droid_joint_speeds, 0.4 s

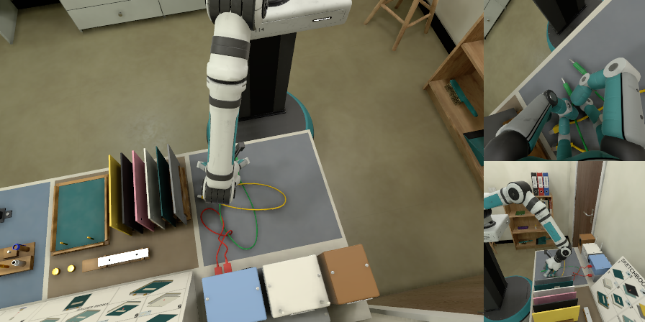R joints 24 63 83 -10 67 -11, 455 -223 39, -57 7 -82, 82 -10 -57, 25, tips 0 21 118, 26 -8 108, 12 17 147, -12 17 147, -26 -9 108. Torso joints 733. Base. Camera 839 -205 927, -40 4 -91, 19 98 -4

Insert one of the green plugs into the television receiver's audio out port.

[0.00, 0.07, -0.04, 0.00, -0.03, 0.00, 0.84, 0.000, 0.000, 0.000, 0.000, 0.000, 0.000, 0.000, 0.000, 0.000, 0.000, 0.000, 0.000, 0.000, 0.000, 0.000, 0.000, 0.000, 0.000, 0.000]
